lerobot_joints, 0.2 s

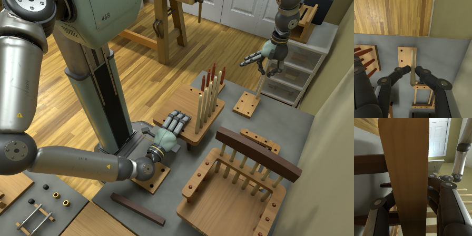R joints 51 54 -105 94 15 50 50, 428 -67 133, 1 100 1, -1 -1 100, 20, tips 0 -19 145, 23 18 146, 0 18 146, -23 18 146. L joints 107 36 -126 82 -66 16 -46, 606 296 174, 1 0 -100, 100 -3 1, 7, tips 0 13 145, 23 -102 130, 0 -11 147, -23 -102 130. Torso joints 811. Base. Camera 694 -522 823, -33 52 -79, 84 54 0
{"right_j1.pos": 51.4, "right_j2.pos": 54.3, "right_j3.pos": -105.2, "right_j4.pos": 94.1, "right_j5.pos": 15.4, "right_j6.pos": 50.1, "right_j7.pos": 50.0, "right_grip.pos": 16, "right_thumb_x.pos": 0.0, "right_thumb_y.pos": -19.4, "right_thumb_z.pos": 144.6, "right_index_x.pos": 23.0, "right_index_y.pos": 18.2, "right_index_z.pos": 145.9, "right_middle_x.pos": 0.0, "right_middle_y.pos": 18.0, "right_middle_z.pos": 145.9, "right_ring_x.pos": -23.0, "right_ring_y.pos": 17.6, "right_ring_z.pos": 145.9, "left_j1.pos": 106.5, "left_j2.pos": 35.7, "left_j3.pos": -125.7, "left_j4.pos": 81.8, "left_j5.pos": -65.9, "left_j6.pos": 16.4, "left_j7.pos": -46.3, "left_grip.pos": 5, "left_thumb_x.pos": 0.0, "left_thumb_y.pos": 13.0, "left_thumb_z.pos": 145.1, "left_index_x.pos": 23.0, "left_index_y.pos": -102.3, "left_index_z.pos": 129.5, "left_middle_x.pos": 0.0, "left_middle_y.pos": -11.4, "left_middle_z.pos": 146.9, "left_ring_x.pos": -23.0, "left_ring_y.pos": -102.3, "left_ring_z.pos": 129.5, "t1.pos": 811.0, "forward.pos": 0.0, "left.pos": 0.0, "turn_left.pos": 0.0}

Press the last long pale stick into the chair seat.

{"right_j1.pos": 51.3, "right_j2.pos": 54.1, "right_j3.pos": -105.5, "right_j4.pos": 93.7, "right_j5.pos": 15.1, "right_j6.pos": 50.0, "right_j7.pos": 49.9, "right_grip.pos": 4, "right_thumb_x.pos": 0.0, "right_thumb_y.pos": 6.9, "right_thumb_z.pos": 132.4, "right_index_x.pos": 23.0, "right_index_y.pos": -3.6, "right_index_z.pos": 136.1, "right_middle_x.pos": 0.0, "right_middle_y.pos": -1.7, "right_middle_z.pos": 137.2, "right_ring_x.pos": -23.0, "right_ring_y.pos": -4.3, "right_ring_z.pos": 136.1, "left_j1.pos": 106.7, "left_j2.pos": 35.6, "left_j3.pos": -125.6, "left_j4.pos": 81.7, "left_j5.pos": -66.2, "left_j6.pos": 16.6, "left_j7.pos": -46.3, "left_grip.pos": 0, "left_thumb_x.pos": 0.0, "left_thumb_y.pos": 10.3, "left_thumb_z.pos": 144.9, "left_index_x.pos": 23.0, "left_index_y.pos": -102.3, "left_index_z.pos": 129.7, "left_middle_x.pos": 0.0, "left_middle_y.pos": -6.5, "left_middle_z.pos": 145.0, "left_ring_x.pos": -23.0, "left_ring_y.pos": -102.3, "left_ring_z.pos": 129.7, "t1.pos": 810.7, "forward.pos": 0.0, "left.pos": 0.0, "turn_left.pos": 0.0}
